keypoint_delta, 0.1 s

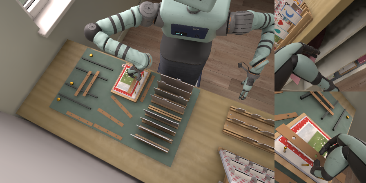R -107 978 479, 20 96 -18, -85 26 45, 8, tips 15 24 91, 15 51 92, 5 38 54. L 520 1111 430, 0 100 1, 26 -1 96, 81, tips 13 10 103, 18 -89 104, 3 -90 105. Base. Camera 1832, -10 92 37, 99 10 0

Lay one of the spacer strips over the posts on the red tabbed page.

R505502497494503504507499497t500503499i500497499m500500500 L500500500 B500500500
